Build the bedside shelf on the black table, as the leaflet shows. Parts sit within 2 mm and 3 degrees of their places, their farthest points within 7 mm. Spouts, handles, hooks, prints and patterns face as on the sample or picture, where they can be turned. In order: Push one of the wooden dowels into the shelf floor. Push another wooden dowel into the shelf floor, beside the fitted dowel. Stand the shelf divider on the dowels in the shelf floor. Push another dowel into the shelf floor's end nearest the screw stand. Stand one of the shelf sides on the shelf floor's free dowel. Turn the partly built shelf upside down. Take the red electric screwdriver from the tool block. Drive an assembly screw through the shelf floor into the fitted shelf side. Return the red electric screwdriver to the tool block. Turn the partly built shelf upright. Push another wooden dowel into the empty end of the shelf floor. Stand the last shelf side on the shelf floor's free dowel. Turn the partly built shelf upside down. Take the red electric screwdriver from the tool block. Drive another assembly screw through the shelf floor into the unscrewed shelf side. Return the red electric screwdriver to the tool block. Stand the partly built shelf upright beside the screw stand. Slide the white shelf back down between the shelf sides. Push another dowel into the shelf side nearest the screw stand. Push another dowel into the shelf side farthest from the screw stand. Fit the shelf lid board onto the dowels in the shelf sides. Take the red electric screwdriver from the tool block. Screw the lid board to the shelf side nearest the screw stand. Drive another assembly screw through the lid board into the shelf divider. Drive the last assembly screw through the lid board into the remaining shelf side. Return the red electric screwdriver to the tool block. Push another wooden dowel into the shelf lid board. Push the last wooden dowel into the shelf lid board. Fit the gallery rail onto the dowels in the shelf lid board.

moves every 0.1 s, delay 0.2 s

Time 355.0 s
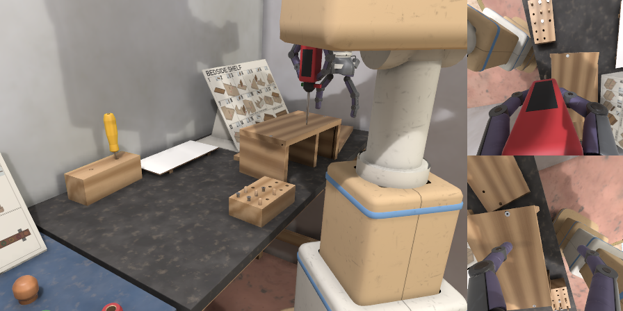C521 R574563510500600499560499420110t500437646i500563647e619468493 L547533477501600498427502568034t500527644i500476645e500439468

hold
hold
Lt500455473i500559452
hold
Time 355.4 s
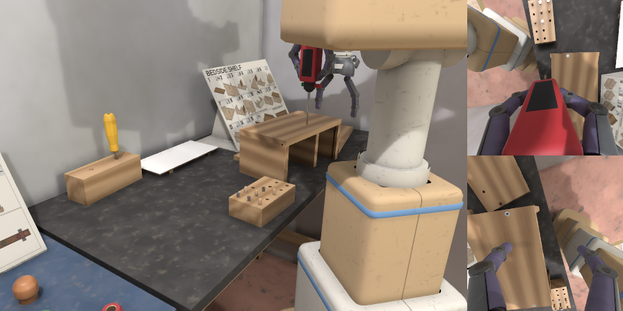C521 R574563509500600499560500420110t500437646i500563647e619468494 L547533476501600499427501568034t500527644i500476645e500439468

hold
hold
L493497498
L485496497
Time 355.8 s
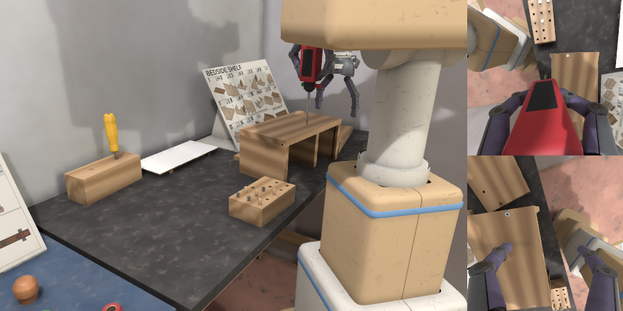C521 R574563510500600499560499420110t500437646i500563647e619468494 L547533477501600499427501568034t500527644i500476645e500439468

L472496496500499500500
L460497494
L450500493500499500500
L443502493
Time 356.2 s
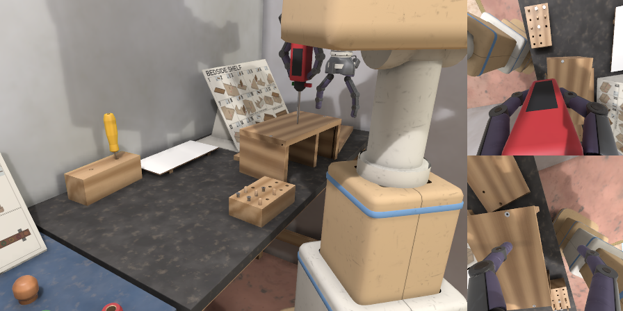C521 R574563510500600499560500420110t500437646i500563647e619468494 L537532475501600499426502567034t500527644i500476645e489438467

L440504492500499500500e448501478
L439505492500498501500e449502474
L441506492e453504471
L441506492499499501500e456506468
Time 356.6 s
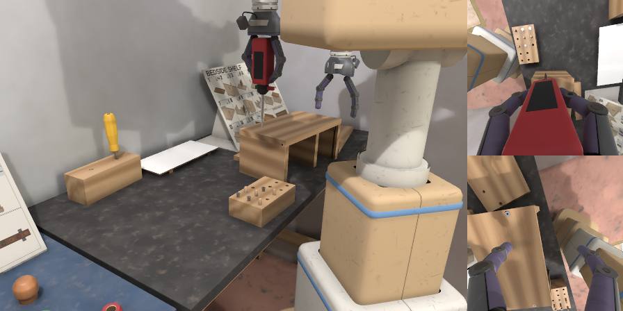C521 R574563509500600499560499420110t500437646i500563647e619468494 L511535473501600499425501566034t500527644i500476645e467439458

L441506492e459506465
L441506493500498501500e463506463
L441506493e467508462
L440506493500498501500e472508462
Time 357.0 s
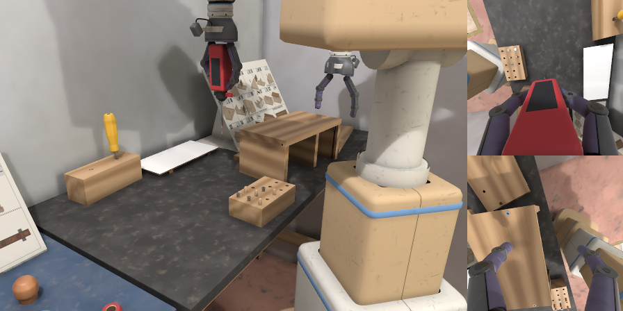C521 R574562509500600499560499420110t500437646i500563647e619468494 L486538470501600499424502565034t500527644i500476645e449441442

L440506492e476514463
L440506492500499501500e481514467
L441505493500499501500e486510472
L441505494501499501500e490509477
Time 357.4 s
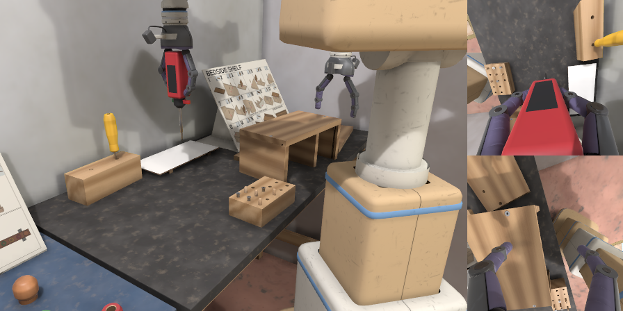C521 R574562509500600499560499420110t500437646i500563647e619468494 L457543466501600498422502563034t500527644i500476645e438446426

L442505494501499501500e494511484
L440505493500498501500
L442506493
L445505495501499501500
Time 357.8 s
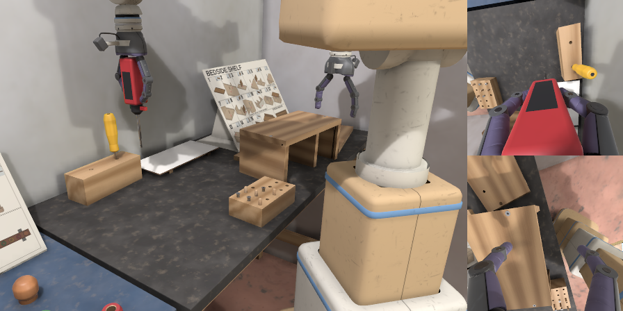C521 R574563509500600499560499420110t500437646i500563647e619468494 L435546464502600498421503561034t500527644i500476645e435451417

L452507495
L463507496e504514513
L476507498500500502500
L488507498
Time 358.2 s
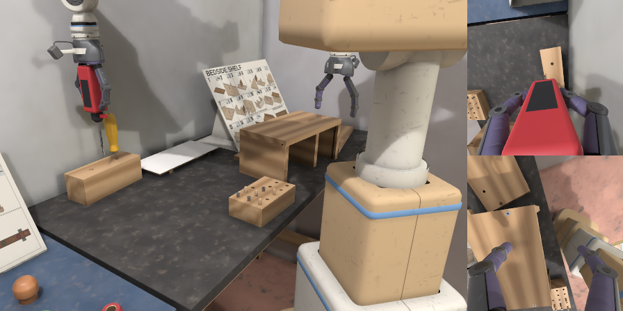C521 R574562509500600499560499420110t500437646i500563647e619468494 L413550462502600499420502560034t500527644i500476645e435454419

L497503501
L501500500
hold
hold
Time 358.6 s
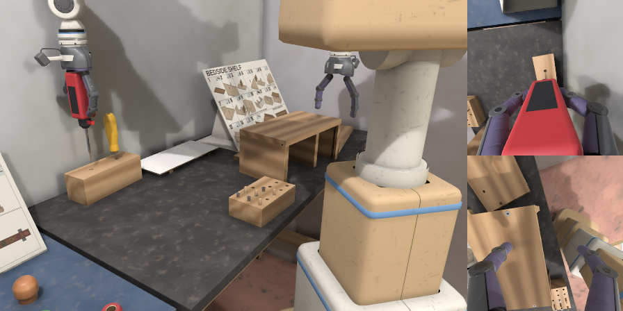C521 R574563509500600499560499420110t500437646i500563647e619468494 L410553462501600498420502560034t500527644i500476645e436457422

hold
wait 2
L504497499
hold
hold
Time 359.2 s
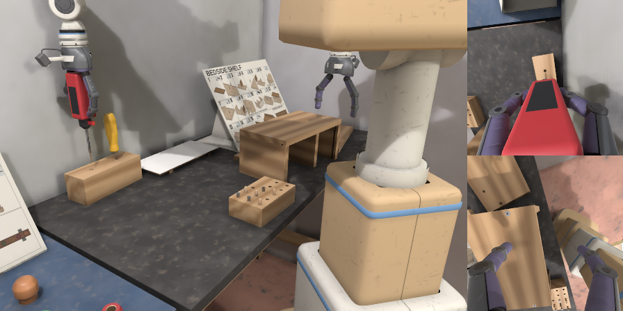C521 R574563509500600499560499420110t500437646i500563647e619468494 L410553462501600498420501560034t500527644i500476645e436457421

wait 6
L502498498
L502499497501502500500
L501502496501504500500
L501504495500506500500
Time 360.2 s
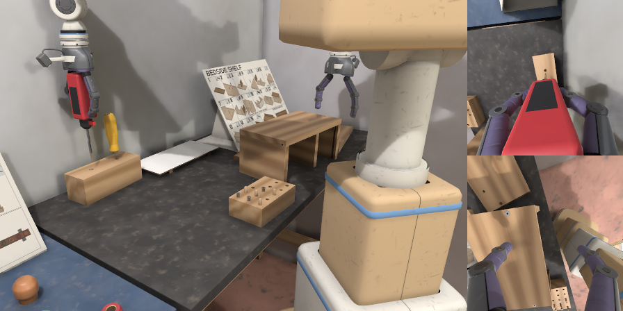C521 R574563509500600499560499420110t500437646i500563647e619468494 L410553461501600499421501561034t500527644i500476645e436457421

L501506495500506501500
L501506496501505501500
L502505497
L502503498500501500500
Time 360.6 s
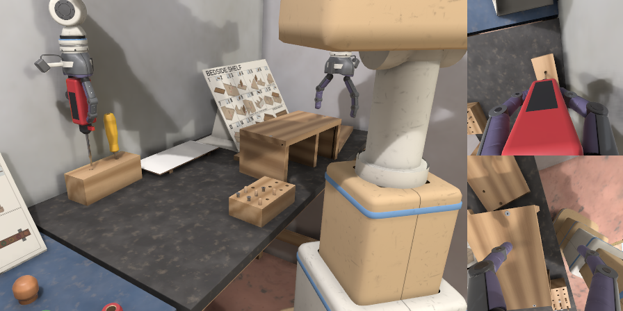C521 R574563509500600499560499420110t500437646i500563647e619468494 L410557460500600499426500567034t500527644i500476645e436458420

L502501499
L502500499
hold
hold
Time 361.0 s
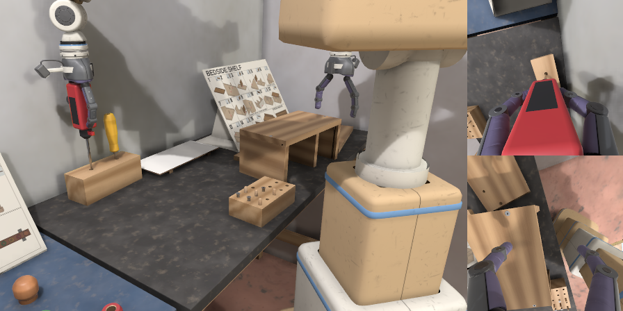C521 R574563509500600499560499420110t500437646i500563647e619468494 L410559460500600499427501568034t500527644i500476645e436459421

hold
L502498498
L502499499
L502501499
L502503499
L502506498
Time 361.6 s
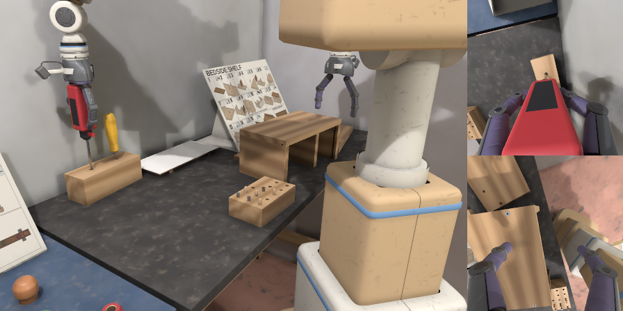C521 R574563509500600499560499420110t500437646i500563647e619468494 L410560460500600499427501568034t500527644i500476645e436460421

L502508498
L502511499
L502513499
L502515499
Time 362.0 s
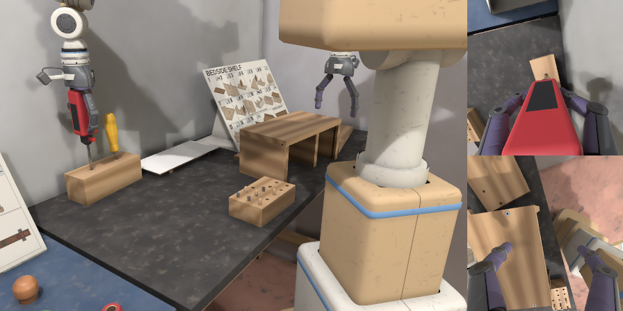C521 R574563509500600499560499420110t500437646i500563647e619468494 L410564460500600499427501568034t500527644i500476645e437463423

L502516498
L502513498
L502509498
L502504499
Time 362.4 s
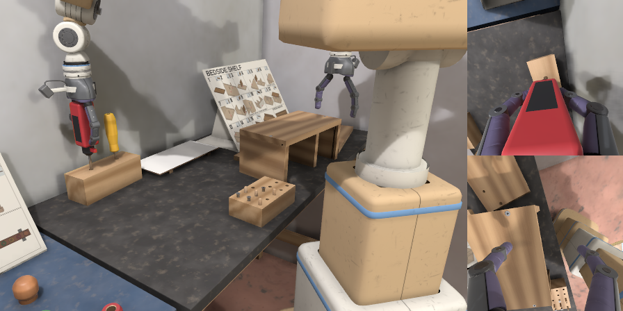C521 R574563510500600499560499420110t500437646i500563647e619468494 L410571460500600499427501568034t500527644i500476645e439468425

L502499498
hold
hold
L502492498t500464482i500550468
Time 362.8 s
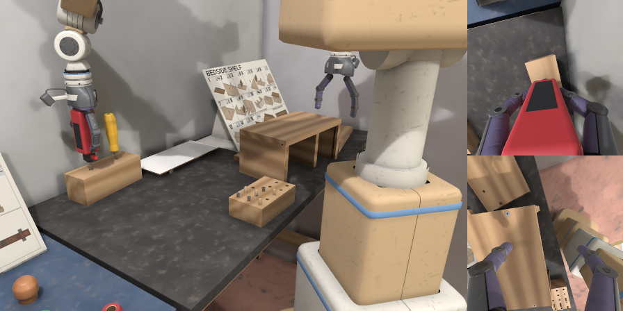C521 R574563509500600499560499420110t500437646i500563647e619468494 L410574460500600499427500568034t500527644i500476645e439469426

L502486498t500487496i500520493
L502475499t500501500i500499500
L502466499t500503500i500497500
L502458499t500504500i500496500
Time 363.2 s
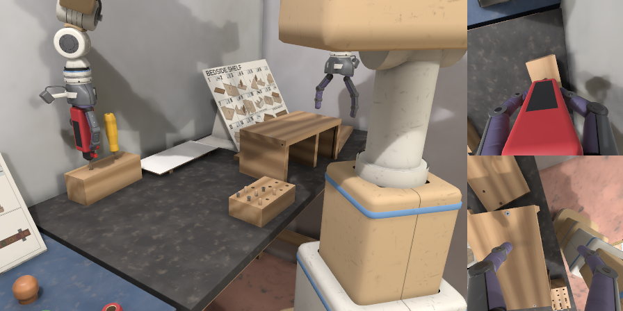C521 R574563509500600499560499420110t500437646i500563647e619468494 L410571460500600499427500568036t500528645i500475646e438466424

L503454498t500512500i500487500
L502455498t500511501i500487500
L502461498t500506501i500491501
L502471499
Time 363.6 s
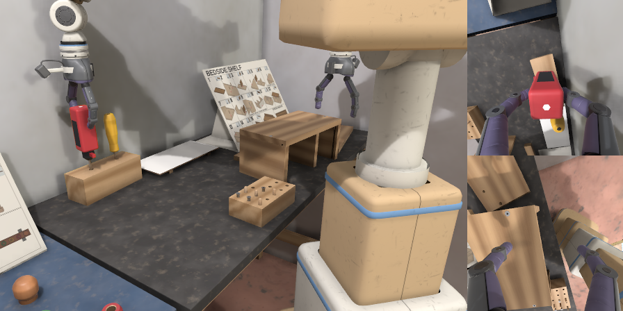C521 R574563509500600499560499420110t500437646i500563647e619468494 L410554460500600500427500568052t500536645i500467646e435456418

L502479499
L502489499
hold
hold
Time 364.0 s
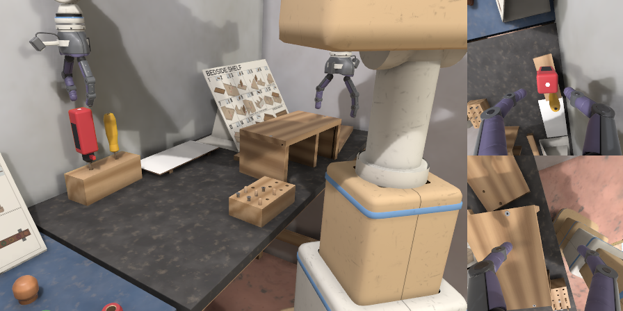C521 R574563509500600499560499420110t500437646i500563647e619468494 L410543460500600500427500568062t500539646i500461647e434453416

hold
hold
R503493499502496500500t500512500i500488500 L507494501501503500500t500488500i500512500
R506486500503491500500 L514491503501507500500
R509475501506484500500t500511500i500488500 L526487507502514501500t500492500i500508500
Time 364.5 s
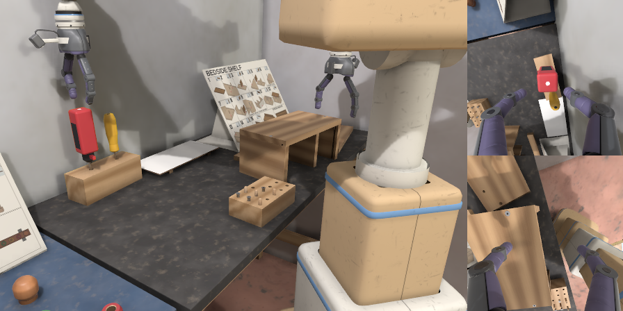C521 R574562509500600500560500420110t500437646i500563647e620468494 L410543460500600499427501568061t500539646i500461647e434452416

R512467502508477499500t500505500i500488500 L537486511504520502500t500487497i500520495
R514459503511471498500t500503500i500488500 L547485515505526502500t500498500i500503500
R516452503512466498500t500504500i500488500 L554485517505530502500t500484495i500523492e501490501
R517449504513465496500t500506500i500488500e518451500 L558485519505533503500t500504502i500494502e503489511
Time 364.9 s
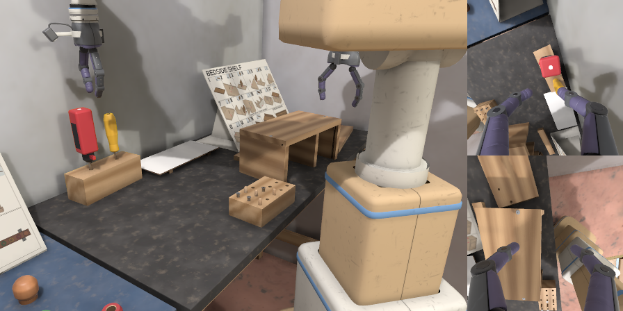C521 R577552511500600509579506439081t500450646i500547647e627457497 L422538464498600504444496583029t500524645i500478645e433451412

R517450504513465495500t500508500i500488500e514449496 L559485520505533504500t500504501
R516452503513467493500t500509500i500488500 L559486520505533504500
R514458502512471493500t500509500i500495500 L558487519505532504500i500494501
R511467502509477494500t500511500i500495500 L557488519504532505500
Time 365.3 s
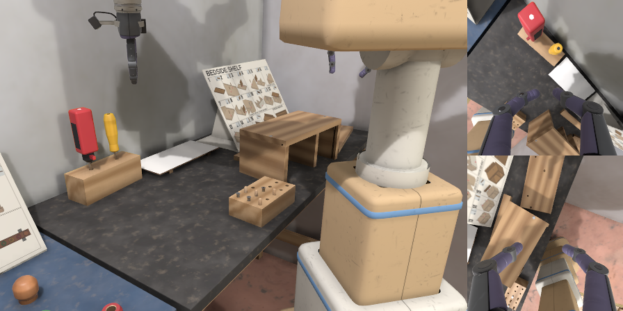C521 R584531513495596528599508487060t500457646i500533647e635437496 L445533473496599512489487599030t500525646i500477646e435446417

R509475502506484496500t500512500i500497500e510478493 L558487519504533507500
R506486501503491498500t500505499i500490498e504484494 L558487519504532507500
R503493500502496499500t500520494i500468488e500490496 L558486520505532508500
Rt500507499i500491498e498495498 L558487519504532508500
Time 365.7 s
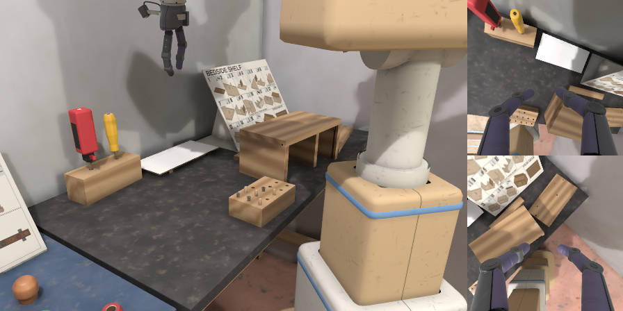C521 R587518515492592538598501518041t500470646i500527647e639428493 L469528482494598520536483592035t500526646i500474647e442441432

R501499498t500500501i500508502 L558487519504532509500
L558487519504531510500e545484540
L558487519504531511500e552478536
L553487518504529510500e551477527
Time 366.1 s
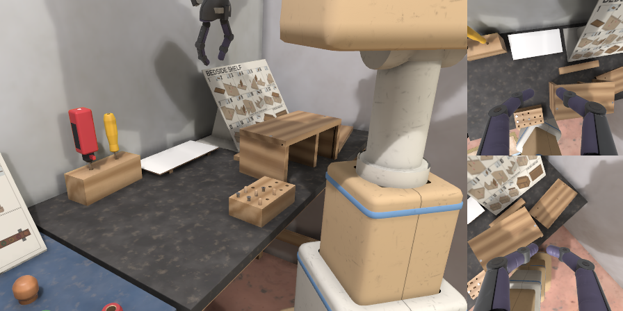C521 R588518515492592539598500520025t500477645i500518645e639426493 L493523491493595529576486564035t500526646i500474647e458435450

L548488516503526509500e546485521
L536491511502519507500
L524494507502513505500
L512496503502507503500
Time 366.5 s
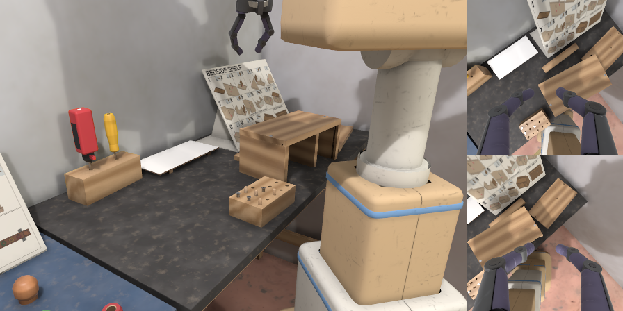C521 R588518515492592538598500520036t500474646i500526646e639426493 L514518499492593536596497529035t500526646i500474647e477427459

L504498500
hold
L500499499500500499500
hold
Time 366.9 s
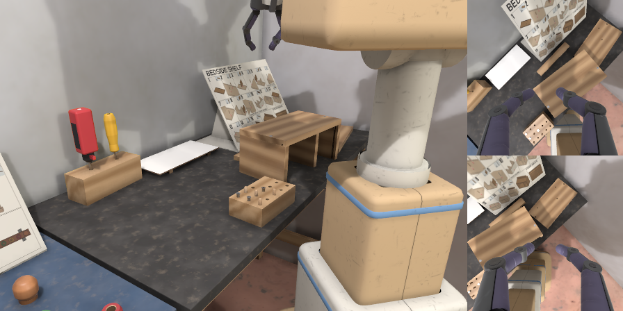C521 R588518515492592538598500520036t500474646i500526646e639426493 L519517501491592539598501520035t500526646i500474647e481427460

hold
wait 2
L499499498
L498499498
hold
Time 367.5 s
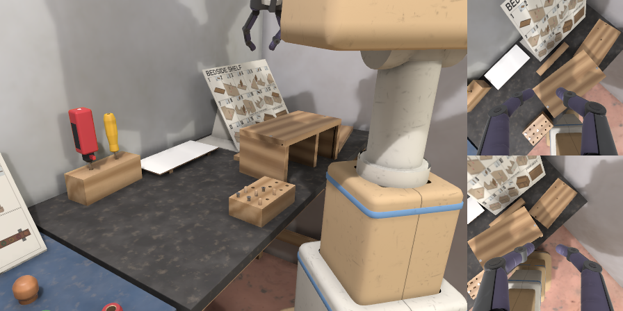C521 R588518515492592538598500520036t500474646i500526646e639426493 L519517501492592538598500520035t500526646i500474647e480427460

hold
hold
B499498503
B498492511
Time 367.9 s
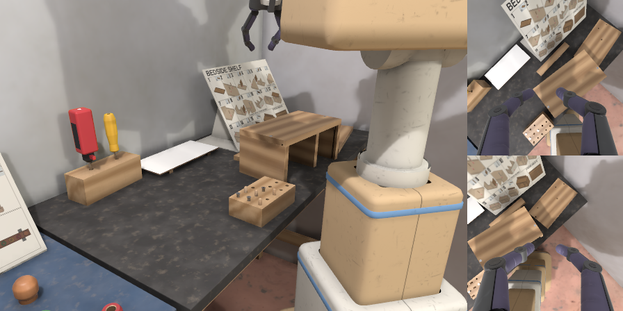C521 R588518515492592538598500520036t500474646i500526646e639426493 L518518501492592538598500520035t500526646i500474647e480427460

B496483524
B494472538
B492463550
B491455561
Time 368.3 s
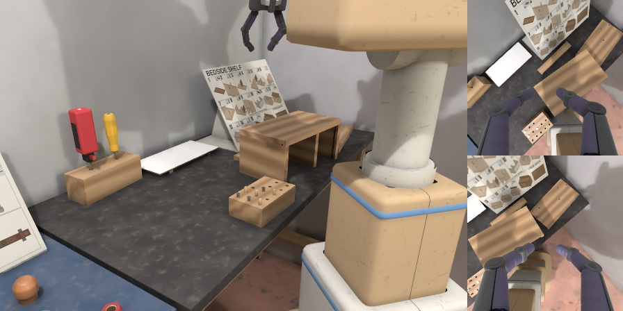C521 R587518515490592538596500526036t500474646i500526646e640426496 L518518496490592538596500527035t500526646i500474647e484427454

B490450568
B489446573
B489443578
B489444577
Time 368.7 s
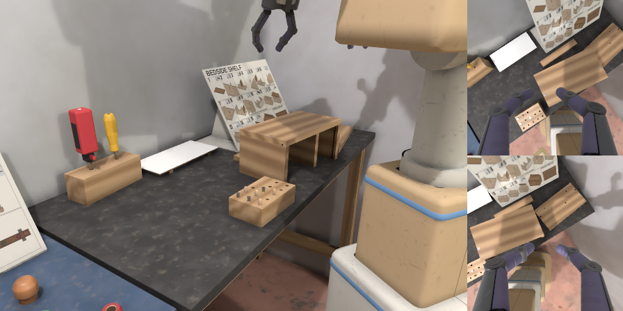C521 R587518517482592535588500547036t500474646i500526646e642426508 L525518483482592535588500547035t500526646i500474647e497427436

B489445574
B490449568
B491453563
B492461554
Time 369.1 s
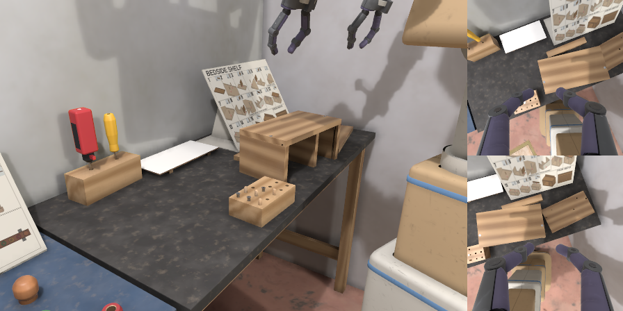C521 R587518518475592531578500563036t500474646i500526646e642426521 L532517473475592531578500563035t500526646i500474647e516427420

B493471541
B495479529
B498489514
hold
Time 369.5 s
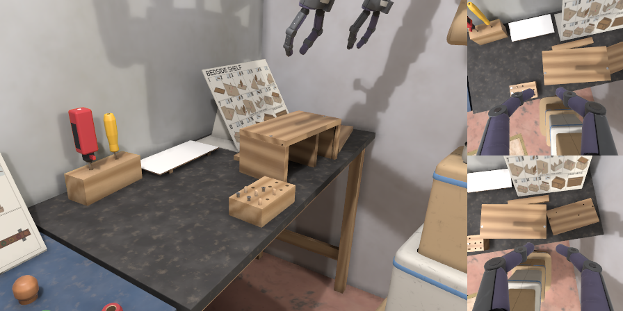C521 R586518519472592527569500572036t500474646i500526646e640426529 L537518468472592527569500572035t500526646i500474647e528427412

hold
hold
hold
hold
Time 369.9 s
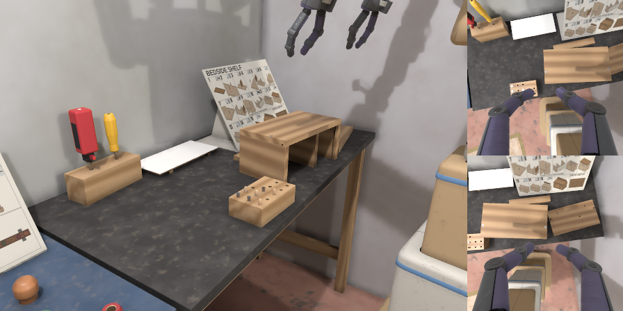C521 R586518519472592527569500573036t500474646i500526646e640426530 L537518467472592527568500573035t500526646i500474647e529427412

hold
hold
hold
hold
R501503499e500509503 L501503499e497509500
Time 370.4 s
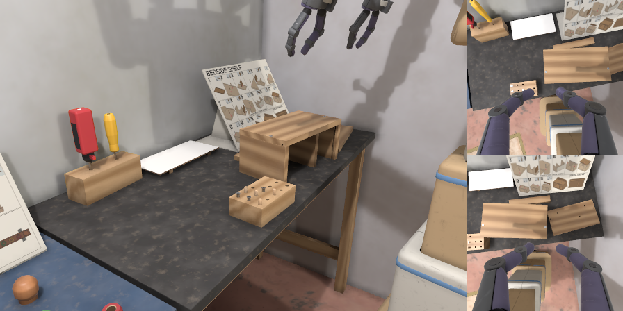C521 R586518519472592527569500573036t500474646i500526646e640426530 L537518467472592527569500573035t500526646i500474647e529427412

R501509499e500519505 L501509499e496519500
R501515499e500527505 L501515499e495527499
R501519500e500530505 L501519499e495531500
R501525499e499534505 L501525499e495534501
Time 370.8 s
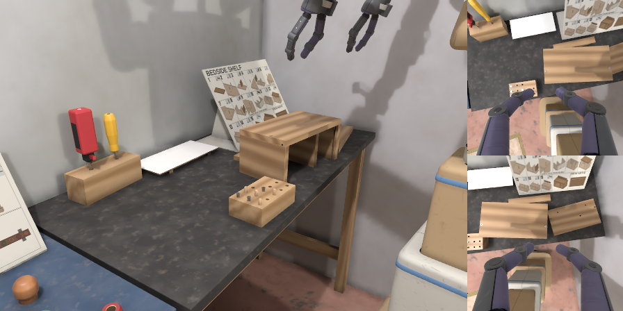C521 R586522519472592527569500573036t500474646i500526646e640432531 L537522467472592527569500573035t500526646i500474647e528433412

R501525499e499533504 L501525499e496533501
R501523499e499531503 L501523499e497531501
R501520499e500528503 L502520499e498528501
R502521499e499528502 L501521499e498527501
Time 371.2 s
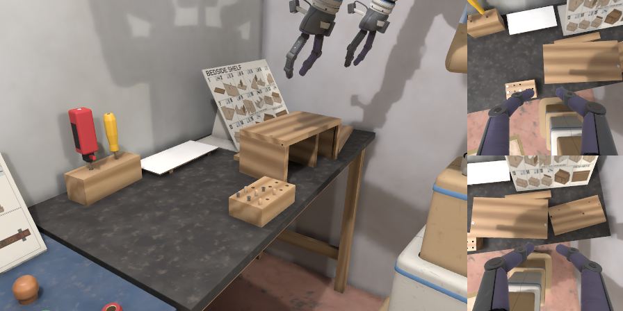C521 R586532519472592527569500573036t500474646i500526646e640446533 L537532467472592527569500573035t500526646i500474647e526447412

R501519499e500525502 L501519499e498525500
R501519499e500526502 L501519499e498526500
R501519499e500526502 L501519499e498527500
R501522499e499529502 L501522499e498529501
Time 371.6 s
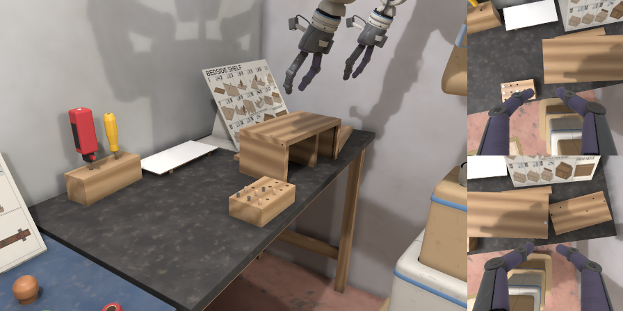C521 R586541519472592527569500573036t500474646i500526646e640456534 L537541467472592527569500573035t500526646i500474647e525457412

R501520499e499527502 L501520500e498527501
R501519499e500526502 L501519499e498525501
R501519499e500527502 L501520499e498527500
R501521499e499529502 L501520499e498529501
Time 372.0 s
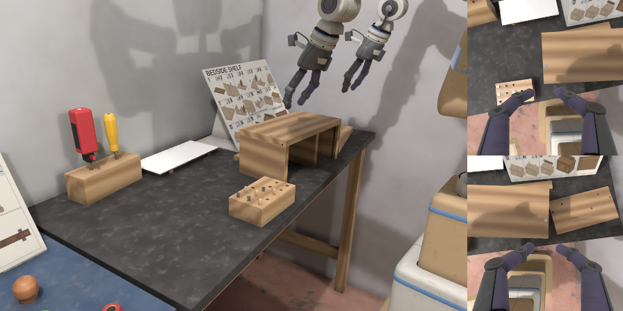C521 R586552519471592527569500573036t500474646i500526646e640468534 L537552467471592527569500573035t500526646i500474647e525469413

R501521499e499529503 L501520499e498528501
R501518499e500527502 L501518499e498525500
R501511499e501520502 L501511499e499518500
R501504499e501511501 L501504499
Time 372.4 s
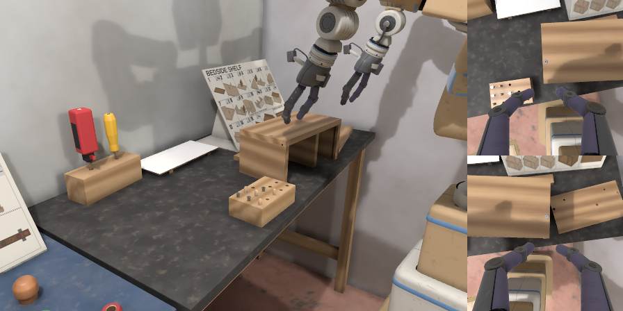C521 R586559519472592527569500573036t500474646i500526646e639479535 L537559467472592527569500573035t500526646i500474647e524480413

hold
R501499499
hold
hold
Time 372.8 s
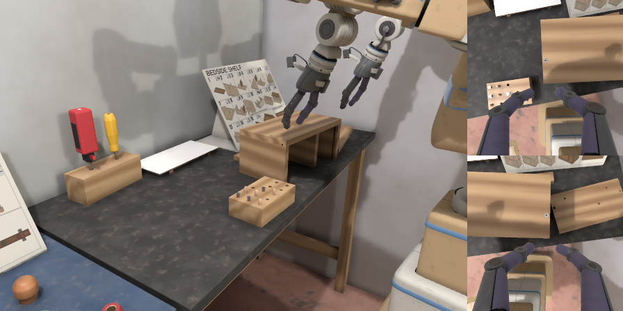C521 R586561519471592527569500573036t500474646i500526646e640481535 L537560467471592527569500573035t500526646i500474647e524482413

R502506499e499501500 L502507499e501500502
R503514499e499500499 L503514499e502499504
R503524499499500499500e497502498 L504523498499500499500e504501507
R503530500499499499500e496505498 L505530499e505504509
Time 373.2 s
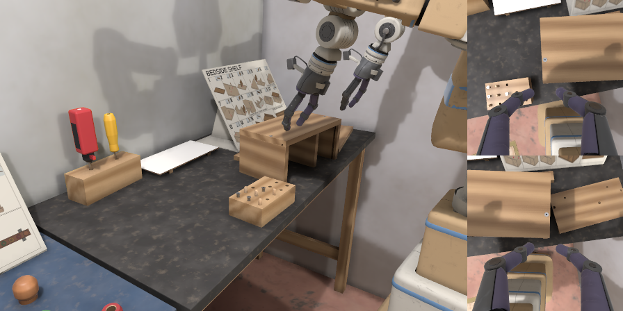C521 R586564519472592527569500573036t500474646i500526646e639481535 L538564467471592527569500573035t500526646i500474647e524481414

R503530500e495507498 L504531499e505507510
R503524500e496510500 L503525498e502512507
R502515499499500500500 L502515498e500511504
R502506499 L502506499
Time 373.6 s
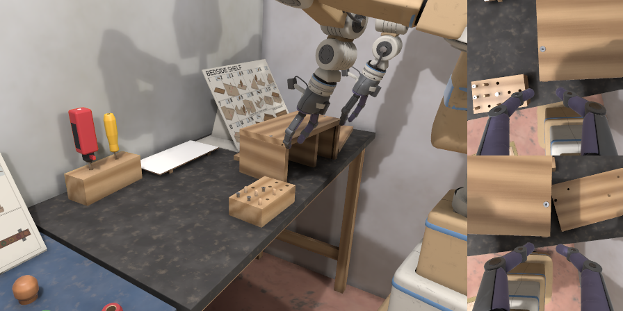C521 R587576519472593526568500573036t500474646i500526646e637484534 L539576467472592526568500573035t500526646i500474647e526484417

L501501499500500500500
R501499499
L501499499
hold
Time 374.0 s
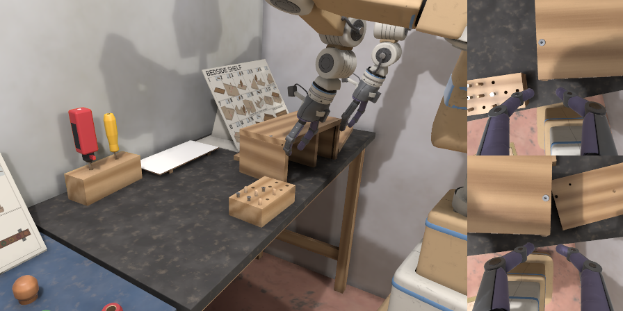C521 R587578519473593525568500573036t500474646i500526646e637485534 L539578467472593526568500573035t500526646i500474647e526485418

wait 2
R500505500 L500505500
R499512501 L499512501
R497521502501500501500 L497521502
R496528504503500502500 L496527503502500502500
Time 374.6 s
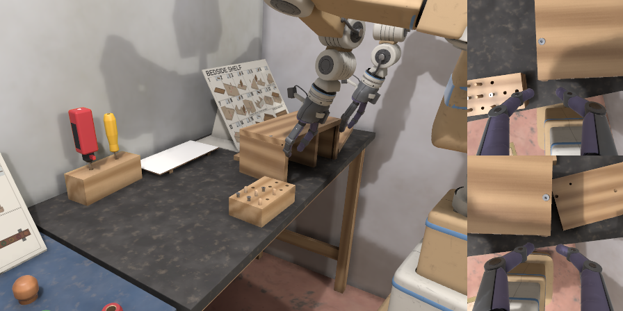C521 R587580519473593525568500573036t500474646i500526646e636487535 L539581467472593526568500573035t500526646i500474647e526487418

R494529506505500505500 L494529505505499505500
R492525507507499508500 L492526507508500508500
R491519508510500511500 L491519509510500511500
R490511510512500513500 L490511510512500513500
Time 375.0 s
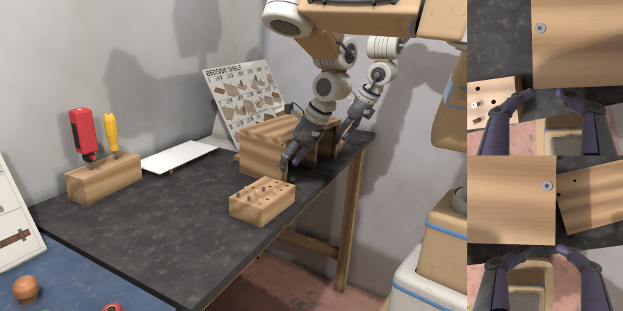C521 R584592522467589531568500573036t500474646i500526646e634497534 L535593470466589531568500573035t500526646i500474647e527497420

R490505510513500514500 L490504510514500514500
R489502510514500515500 L490501510514501514500
R489498509514500515500e498522496 L490499510514500514500e504523503
R490496509513500515500e501523497 L490497509514500515500e505526501
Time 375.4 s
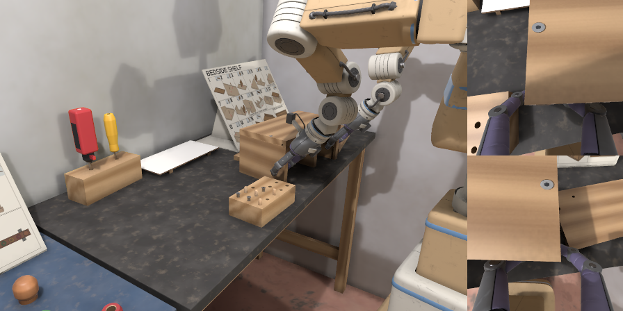C521 R578596527451574546568500573036t500474646i500526646e631505531 L530596475451574546568500573035t500526646i500474647e530505424

R492494509514500515500e499520495 L491494508514500515500e507524502
R492491508514500515500e495515492 L492491508514500515500i500501500e508521503
R492489506514500515500t500511497i500485496e493514490 L492489508514500515500t500490497i500516495
R492488506514500514500t500503500i500497500e493513490 L493488507514500515500t500497500i500503500
